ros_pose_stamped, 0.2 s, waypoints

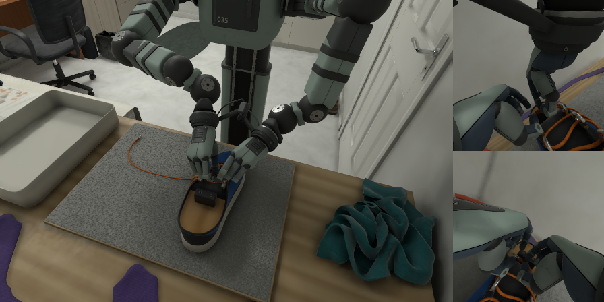R 592 98 124, 25 34 -91, 97 -4 25, 0, tips 15 31 90, 16 44 92, 6 37 58, -8 35 51. L 593 118 132, 50 -44 -75, -81 7 -58, 8, tips 14 -25 91, 15 -54 92, 5 -37 62, -8 -34 55. Base. Camera 939 224 582, -68 -19 -71, -30 95 3
right_pose: {position: {x: 0.5920, y: 0.0978, z: 0.1243}, orientation: {x: -0.690, y: -0.692, z: -0.212, w: 0.034}}
right_gripper: {position: 0.0000}
right_thumb: {thumb_x: 0.0149, thumb_y: 0.0310, thumb_z: 0.0905}
right_index: {index_x: 0.0164, index_y: 0.0444, index_z: 0.0921}
right_middle: {middle_x: 0.0057, middle_y: 0.0367, middle_z: 0.0578}
right_ring: {ring_x: -0.0083, ring_y: 0.0349, ring_z: 0.0512}
left_pose: {position: {x: 0.5926, y: 0.1178, z: 0.1322}, orientation: {x: -0.583, y: 0.730, z: -0.351, w: 0.062}}
left_gripper: {position: 0.0076}
left_thumb: {thumb_x: 0.0144, thumb_y: -0.0250, thumb_z: 0.0906}
left_index: {index_x: 0.0149, index_y: -0.0538, index_z: 0.0920}
left_middle: {middle_x: 0.0053, middle_y: -0.0365, middle_z: 0.0622}
left_ring: {ring_x: -0.0081, ring_y: -0.0338, ring_z: 0.0551}
base: {forward: 0.0000, left: 0.0000, turn_left: 0.000}

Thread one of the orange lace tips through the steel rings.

right_thumb: {thumb_x: 0.0153, thumb_y: 0.0342, thumb_z: 0.0894}
right_index: {index_x: 0.0168, index_y: 0.0414, index_z: 0.0904}
right_middle: {middle_x: 0.0057, middle_y: 0.0367, middle_z: 0.0576}
right_ring: {ring_x: -0.0082, ring_y: 0.0349, ring_z: 0.0511}
left_pose: {position: {x: 0.5921, y: 0.1227, z: 0.1330}, orientation: {x: -0.578, y: 0.730, z: -0.359, w: 0.056}}
left_gripper: {position: 0.0077}
left_thumb: {thumb_x: 0.0143, thumb_y: -0.0251, thumb_z: 0.0905}
left_index: {index_x: 0.0149, index_y: -0.0538, index_z: 0.0919}
left_middle: {middle_x: 0.0053, middle_y: -0.0370, middle_z: 0.0626}
left_ring: {ring_x: -0.0081, ring_y: -0.0337, ring_z: 0.0548}
base: {forward: 0.0001, left: 0.0000, turn_left: 0.000}
